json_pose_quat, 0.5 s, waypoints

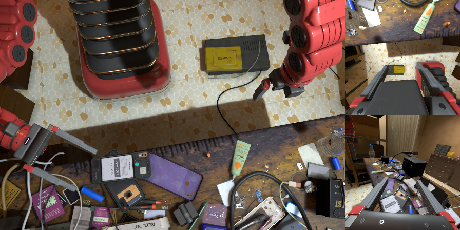R 694 -70 182, 59 78 -20, 80 -59 4, 80. L 584 423 124, 0 0 -100, 0 -100 0, 80. Camera 782 123 888, -24 4 -97, 18 98 0
{"right": {"position": [0.694, -0.070, 0.182], "rotation": [0.272, -0.686, -0.360, -0.570], "gripper": 0.080}, "left": {"position": [0.584, 0.423, 0.124], "rotation": [0.001, 1.000, 0.001, -0.001], "gripper": 0.080}}

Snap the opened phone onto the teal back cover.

{"right": {"position": [0.699, -0.072, 0.101], "rotation": [0.363, -0.691, -0.480, -0.402]}, "left": {"position": [0.646, 0.363, 0.130], "rotation": [0.232, 0.964, 0.088, 0.099]}}
